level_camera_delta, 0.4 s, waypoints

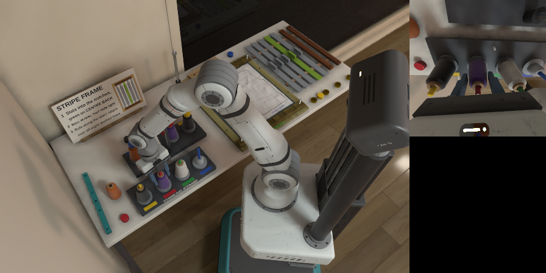R -199 1109 601, 16 97 -16, 73 -1 68, 47. Base. Camera 1998, -3 82 57, 100 4 0

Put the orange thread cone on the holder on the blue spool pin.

R500488500500500500509 B501500500
